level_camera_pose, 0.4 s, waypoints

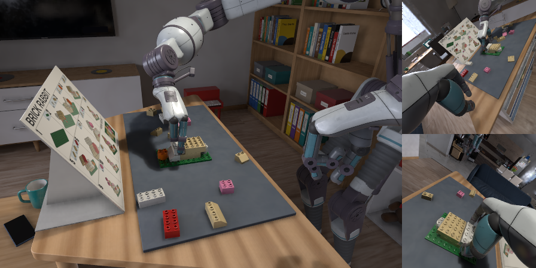R -69 409 719, 1 100 -1, 27 -2 -96, 37, tips 21 18 153, 21 95 154, 9 55 79. L 234 293 407, 0 100 0, 97 0 -23, 3, tips 21 -41 153, 24 -75 155, 9 -54 93. Camera 471, 0 47 88, 100 -1 0
R483602430501600499527498404037t500500500i500500500m500500500 L559573352500600500597500477003t500500500i500500500m500500500

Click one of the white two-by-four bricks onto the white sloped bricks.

R483603430500600499527498404021t502532493i504469493 L559573352500600501597500477003t500501500m500499500
